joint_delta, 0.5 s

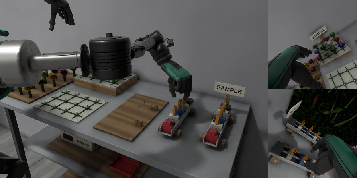R joints 105 65 -105 77 58 -96 109, 520 -555 114, -1 -4 -100, -14 -99 4, 16, tips 15 25 124, 15 67 125, 6 44 67, -10 41 60, -22 40 54. L joints 118 15 -79 92 74 -97 75, 494 -55 335, 0 0 -100, -100 0 0, 96, tips 15 12 123, 21 -106 124, 4 -106 125, -13 -107 122, -28 -104 102. Torso joints 235. Base. Camera -249 -764 514, 80 41 -43, 46 -89 -1

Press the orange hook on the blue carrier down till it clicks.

R497493514512517490517501t500500501i500500500m500500504r500499504l500499504 B500500500
